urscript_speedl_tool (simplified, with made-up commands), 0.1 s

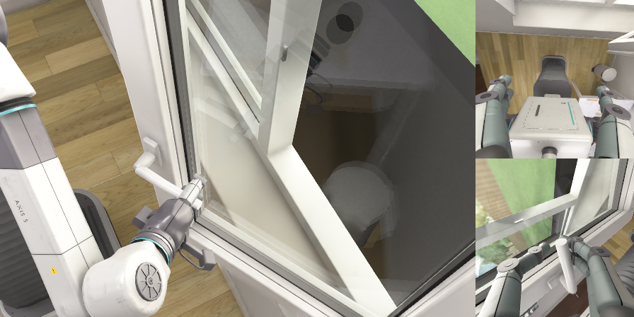R -56 751 363, 29 52 81, -45 82 -36, 13, tips 0 -16 146, 12 14 147, -12 16 147. L -365 589 807, 0 100 0, 45 0 -89, 126, tips 0 75 145, 12 -74 147, -12 -74 147. Camera 2173, 1 87 49, 100 -2 0

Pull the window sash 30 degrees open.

right: speedl(in_tool([0.011, 0.057, 0.021, 0.01, -0.36, 0.55]), a=5)
right: rq_move(255)
right: set_thumb([0.000, -0.038, 0.005])
right: set_index([0.000, 0.052, -0.001])
right: set_middle([0.000, 0.036, 0.009])
left: speedl(in_tool([0.000, 0.000, 0.000, 0.00, 0.00, 0.00]), a=5)
left: rq_move(0)
left: set_thumb([0.000, 0.000, 0.000])
left: set_index([0.000, 0.000, 0.000])
left: set_middle([0.000, 0.000, 0.000])
